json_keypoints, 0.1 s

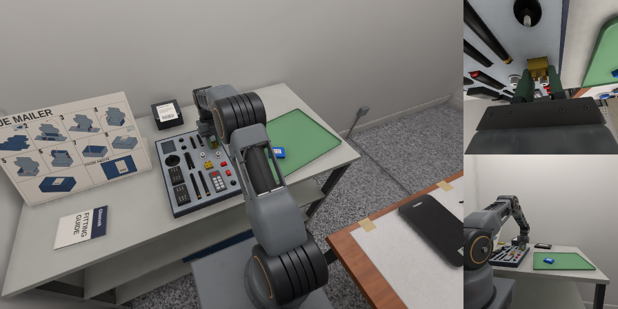R 567 -2 57, -35 -1 -94, 3 -100 0, 27. Base. Head -21 50. Camera 12 139 672, 60 -23 -77, -36 -93 0
{"arm": {"points": [609.2, -0.4, 169.1, 566.6, 21.7, 56.6, 567.8, -25.0, 56.7]}, "base": [0.0, 0.0, 0.000], "head": [-0.372, 0.878]}

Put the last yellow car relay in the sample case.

{"arm": {"points": [609.2, -0.3, 164.0, 567.0, 8.8, 51.6, 567.5, -12.0, 51.6]}, "base": [0.2, 0.0, 0.000]}
